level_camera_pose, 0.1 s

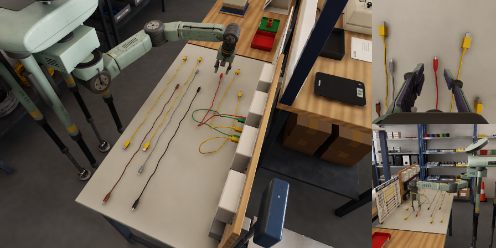R 196 802 988, -3 98 21, 94 10 -31, 46. Base. Camera 1664, 0 79 61, 100 0 0
R549701497497598521594510469046 B500500500

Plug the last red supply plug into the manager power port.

R549703497497598521594510468021
